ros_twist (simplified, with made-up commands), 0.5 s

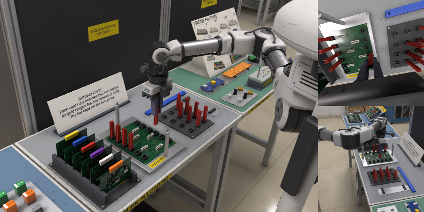R 693 123 111, 0 0 -100, 28 -96 0, 14. Base. Camera -121 686 737, 70 -49 -52, -55 -83 5

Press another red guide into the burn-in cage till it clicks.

twist: {linear: {x: -0.113, y: 0.177, z: 0.012}, angular: {x: 0.00, y: 0.00, z: 0.00}}
gripper: {position: 0.000}
cmd_vel: {linear: {x: 0.000, y: 0.000}, angular: {z: 0.000}}
